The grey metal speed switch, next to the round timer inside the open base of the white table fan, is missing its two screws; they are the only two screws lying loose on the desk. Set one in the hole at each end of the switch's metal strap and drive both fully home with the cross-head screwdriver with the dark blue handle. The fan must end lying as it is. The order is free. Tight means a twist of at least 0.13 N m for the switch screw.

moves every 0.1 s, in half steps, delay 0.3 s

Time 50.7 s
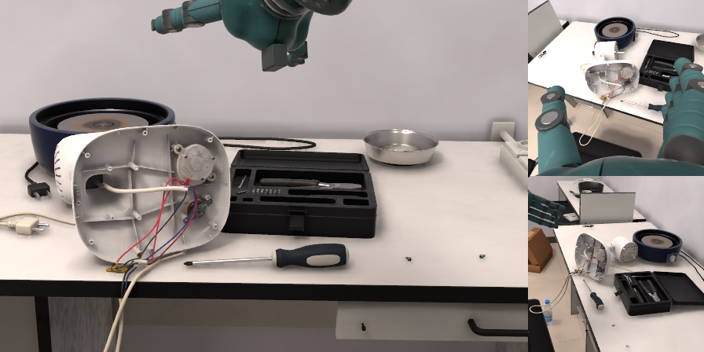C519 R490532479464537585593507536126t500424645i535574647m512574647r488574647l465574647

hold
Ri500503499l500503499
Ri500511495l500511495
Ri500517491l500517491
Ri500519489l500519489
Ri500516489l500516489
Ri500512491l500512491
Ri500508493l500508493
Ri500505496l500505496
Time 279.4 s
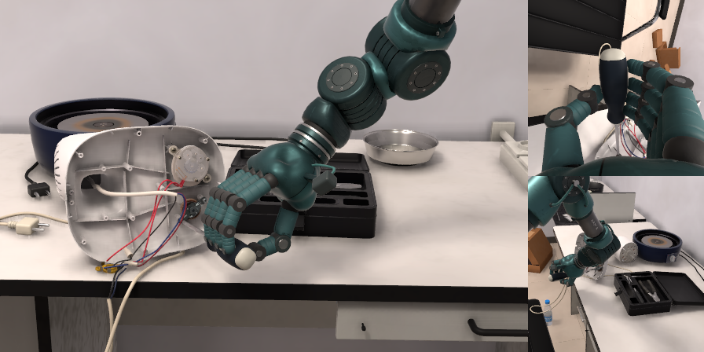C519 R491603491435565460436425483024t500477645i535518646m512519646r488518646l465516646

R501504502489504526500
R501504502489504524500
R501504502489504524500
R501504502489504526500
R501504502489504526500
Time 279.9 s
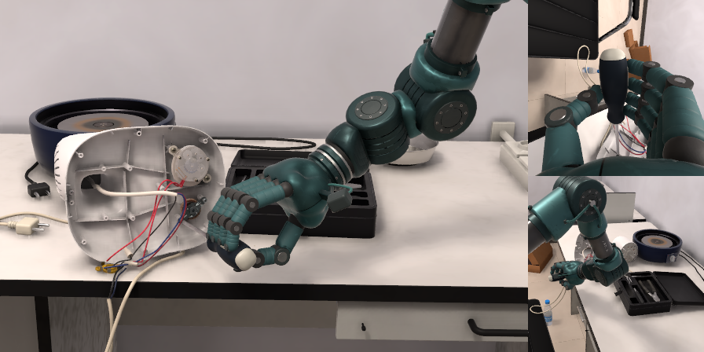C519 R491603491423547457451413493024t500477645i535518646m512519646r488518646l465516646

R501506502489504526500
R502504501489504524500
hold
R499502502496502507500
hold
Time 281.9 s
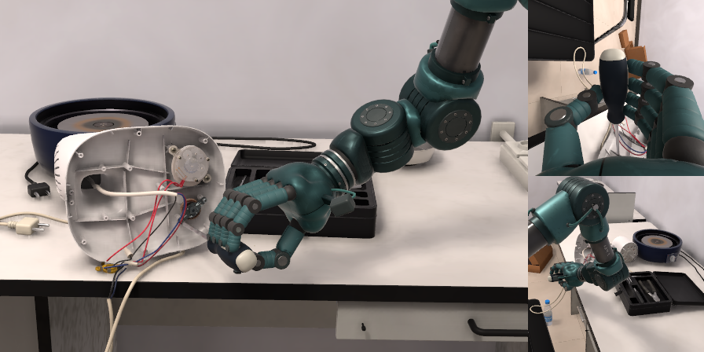C519 R491603490427553457446417490024t500477645i535518646m512519646r488518646l465516646

R496494499517496467500
R497494497515494467500
R494496498515494467500
R494496498515494467500
R494496498515494467500
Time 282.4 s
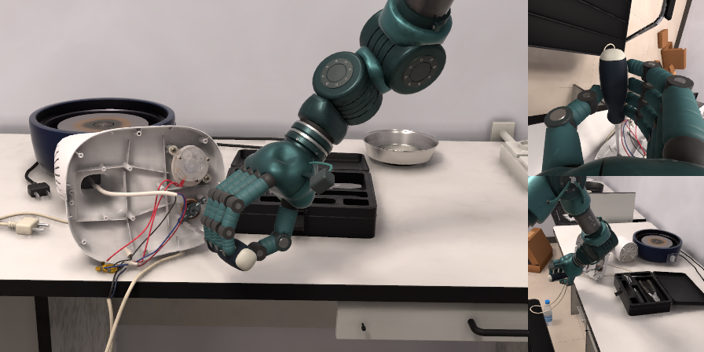C519 R491602490448577463425438477024t500477645i535518646m512519646r488518646l465516646

R495496496515496467500
R494496498515496469500
R495498496515494467500
R494498498515494467500
R493498496515494467500
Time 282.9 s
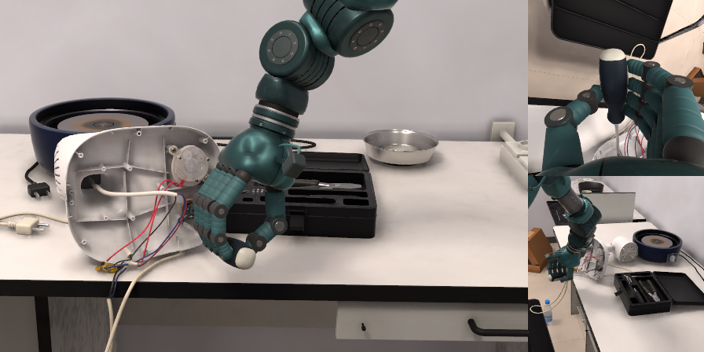C519 R490602490474593473412466467024t500477645i535518646m512519646r488518646l465516646

R492500498517494467500
R492500498517494467500
R495500496515494467500
R495502496515494467500
R493502496515494467500
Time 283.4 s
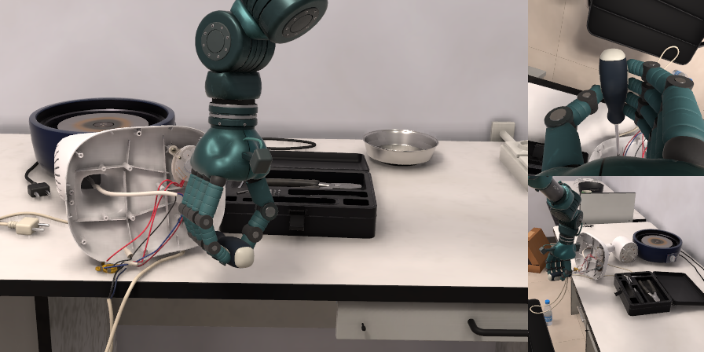C519 R489601490503599486409497460024t500477645i535518646m512519646r488518646l465516646

R493502496515494467500
R495502496515494469500
R497502497510496480500
hold
hold
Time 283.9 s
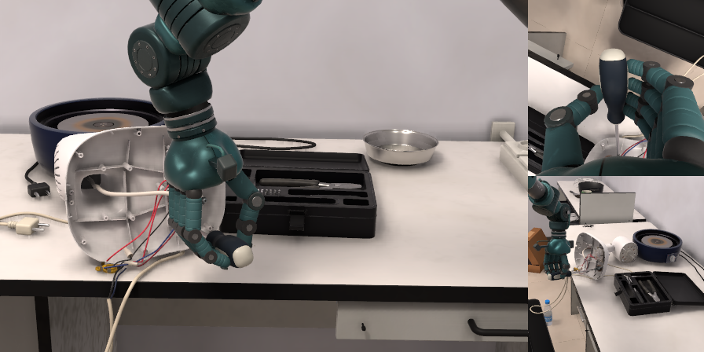C519 R488601489532595499414528457024t500477645i535518646m512519646r488518646l465516646

R500502500502500499500
hold
hold
hold
R500498500
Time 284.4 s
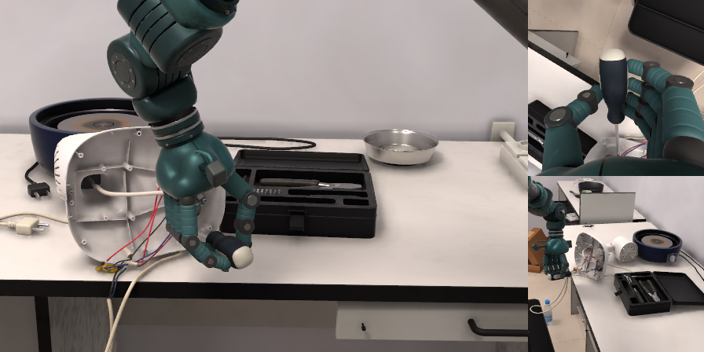C519 R488602489536593501416533457024t500477645i535518646m512519646r488518646l465516646

R498498501
hold
R499498502
R499498502
Rt500527489r500489496
R499500502
hold
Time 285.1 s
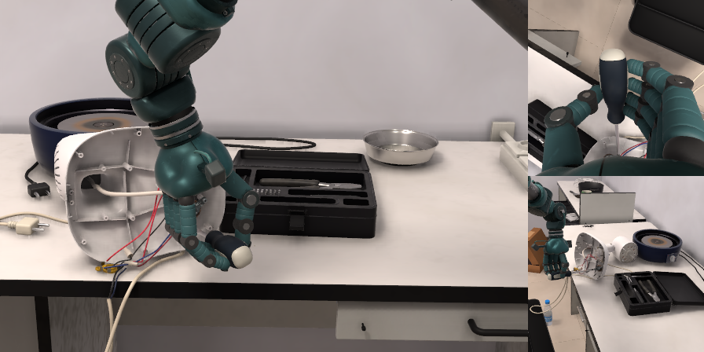C519 R488601489536593501416533457024t500477645i535518646m512519646r488518646l465516646

R500500500
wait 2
R499500502
R499500504499500502500
R501500504495502509500
R503498505491502518500
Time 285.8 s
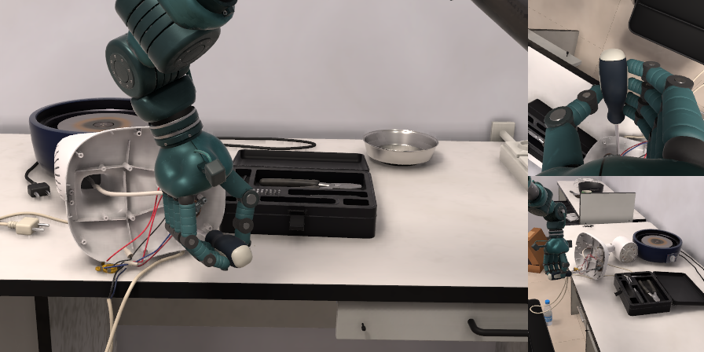C519 R488602490536593501416533457024t500477645i535518646m512519646r488518646l465516646

R503498505489504524500
R503500503489504526500
R503498505489504526500
R503498505487504523500
R505498505487504525500
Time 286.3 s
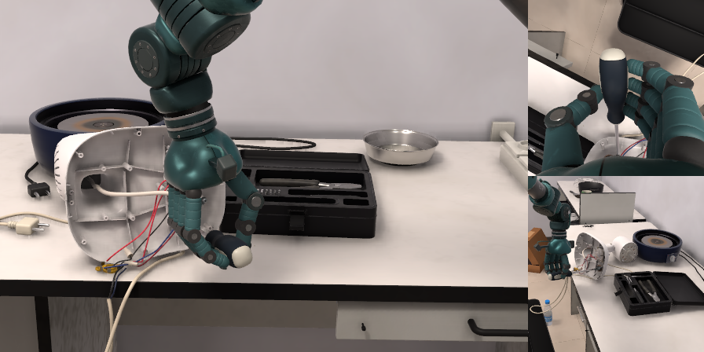C519 R488602490522597494411517458024t500477645i535518646m512519646r488518646l465516646

R505500504489504526500
R503500503489504526500
R503500503489504526500
R505500504487504525500
R503498505487504525500
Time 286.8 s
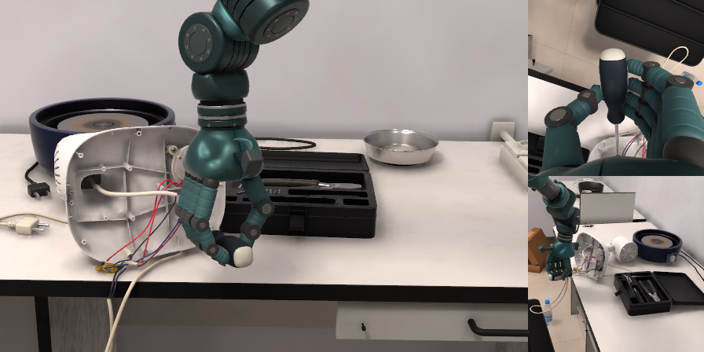C519 R489602490501599485409494460024t500477645i535518646m512519646r488518646l465516646

R505500504489504526500
R505500504489504524500
R503502503487504523500
R503502503487504525500
R505502504489504526500
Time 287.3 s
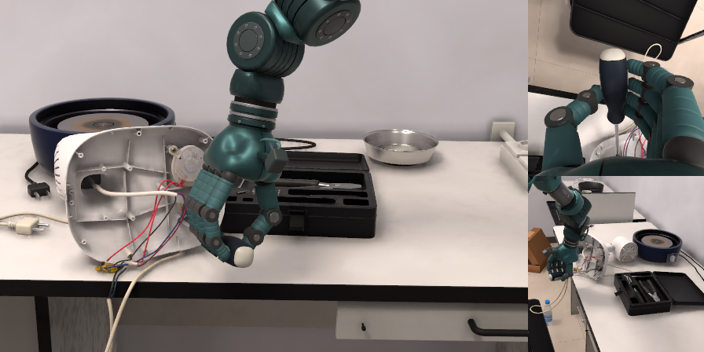C519 R490602491479595475411471465024t500476645i535518646m512519646r488518646l465516646

R505502504489504524500
R503502503489504524500
R503502503489504526500
R503502503489504526500
R503502503487504523500
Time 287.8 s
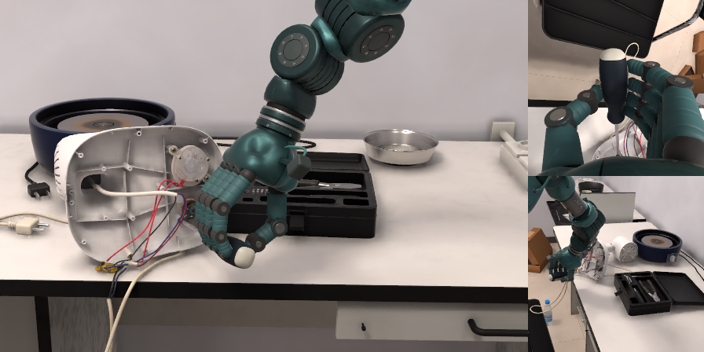C519 R490602491459585468418450472024t500477645i535518646m512519646r488518646l465516646

R503502503489504524500
R503504503489504526500
R503504503489504526500
R503504503489504524500
R503504503489504526500
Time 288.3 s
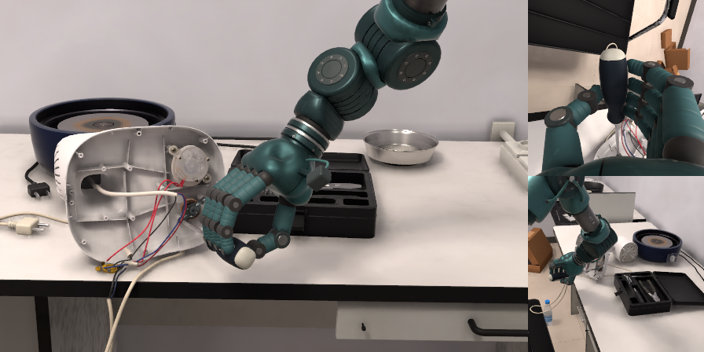C519 R491602491440570461431430481024t500477645i535518646m512519646r488518646l465516646

R503504503489504526500
R503504503489504526500
R501504502489504524500
R501504502489504524500
R501504502487504525500
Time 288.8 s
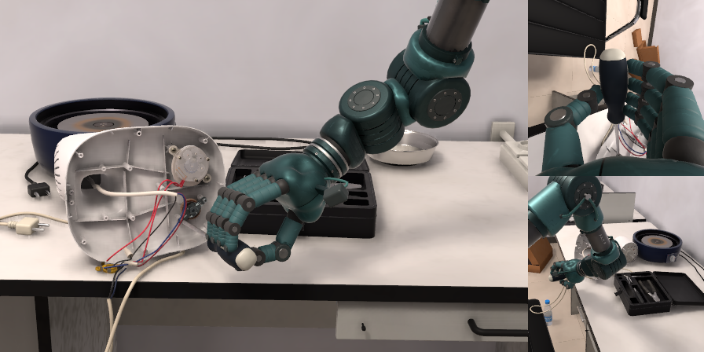C519 R491603491426553458446417490024t500476645i535518646m512519646r488518646l465516646

R503504503487504525500
R501504502489504526500
R501506502489504524500
R501506502490504522500
R499502502493502517500
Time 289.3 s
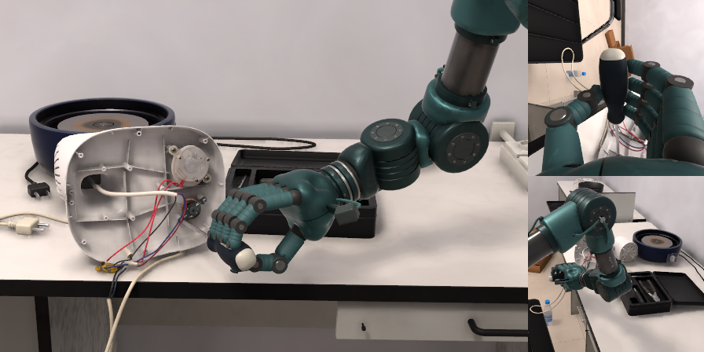C519 R491603491416532456464407500024t500477645i535518646m512519646r488518646l465516646

hold
R499500502
hold
hold
R501500498
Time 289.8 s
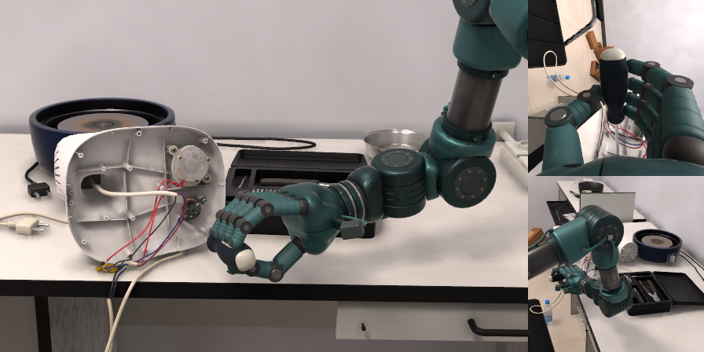C519 R491604491412521456475403505024t500476645i535518646m512519646r488518646l465516646

R501500496
hold
R501500498501500498500
R501498498506498487500
R499494498511496476500
R498492499515494469500
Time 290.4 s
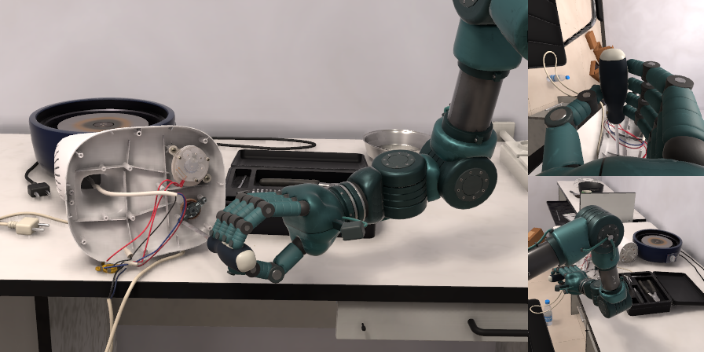C519 R492604491412521457475403505024t500476645i535518646m512519646r488518646l465516646

R498494499515494467500
R498494499515494467500
R496494499515494467500
R496494499515494467500
R496494499515496467500
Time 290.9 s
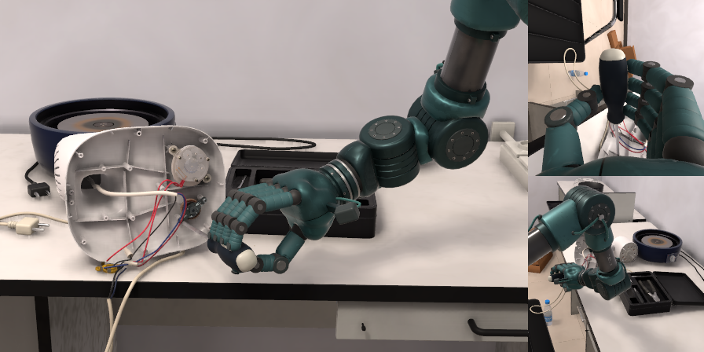C519 R492603491422544457453412494024t500476645i535518646m512519646r488518646l465516646

R496494501517496467500
R494494498517494467500
R494494498515494467500
R496496499515494467500
R496496499515494467500
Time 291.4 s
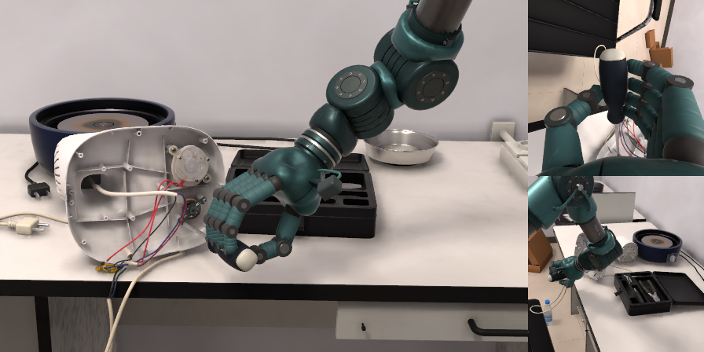C519 R491602490440570461431431480024t500476645i535518646m512519646r488518646l465516646

R494496498515496467500
R493496496515496467500
R492496498515494467500
R495498496515494467500
R494498498515494467500
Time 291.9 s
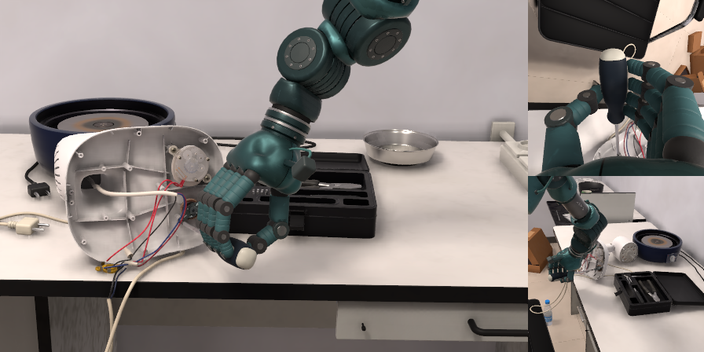C519 R490602490466589470415457469024t500476645i535518646m512519646r488518646l465516646

R494498498517494467500
R493498496517494467500
R493500496515494467500
R495502496515496467500
R495502496515494467500
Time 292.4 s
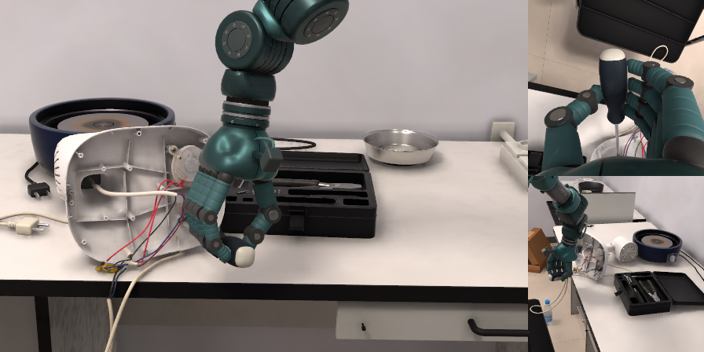C519 R489601490498599483409491460024t500476645i535518646m512519646r488518646l465516646

R493500496515494467500
R492502498515494467500
R493502496515494469500
R497502497510496480500
hold
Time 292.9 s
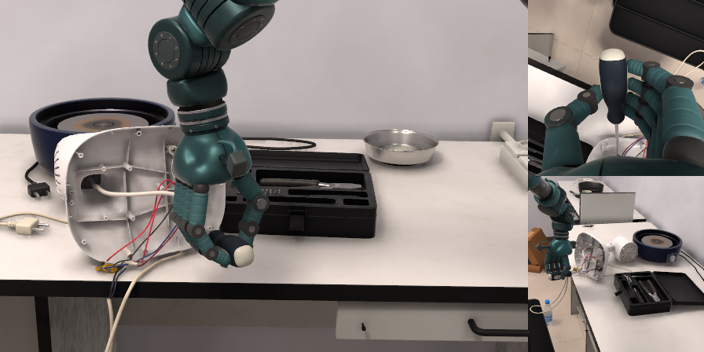C519 R488601490524597495412519457024t500476645i535518646m512519646r488518646l465516646

hold
hold
R498500499502500499500
hold
hold
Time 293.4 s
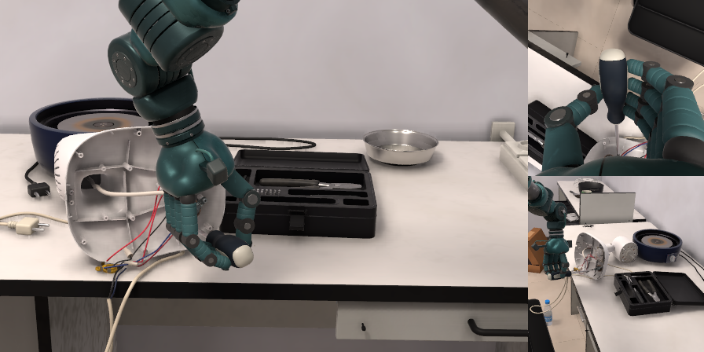C519 R488601489535594500416532457024t500476645i535518646m512519646r488518646l465516646

hold
Ri500488496l500490496
hold
R499500502
hold
R499500502
R499500502
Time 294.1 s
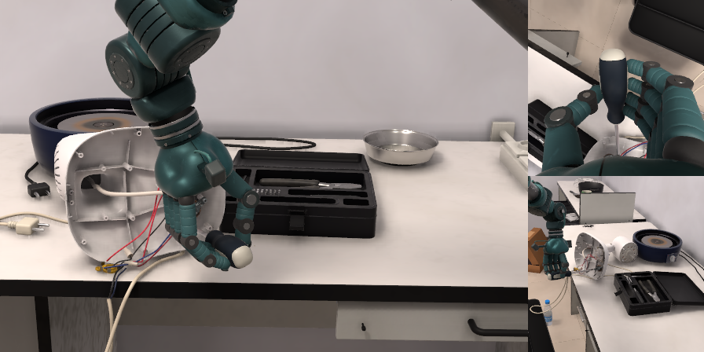C519 R488602489536593501416533457024t500476645i535518646m512519646r488518646l465516646

hold
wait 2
R499500502
R499500504499500502500
R501498504495502511500
R501498504491502518500
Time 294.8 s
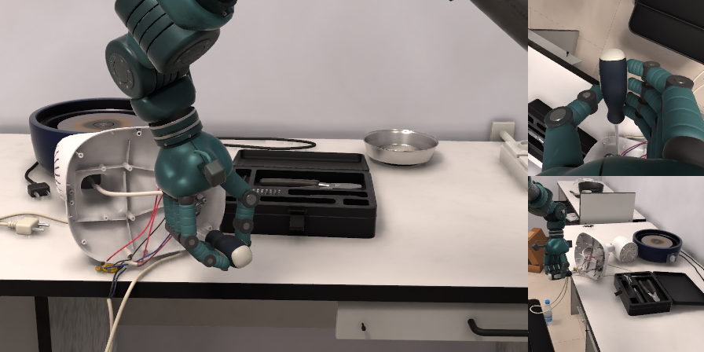C519 R488602490536593501416533457024t500476645i535518646m512519646r488518646l465516646

R503498505489504524500
R503500505489504524500
R505496505489504526500
R503498505489504526500
R503498505489504526500
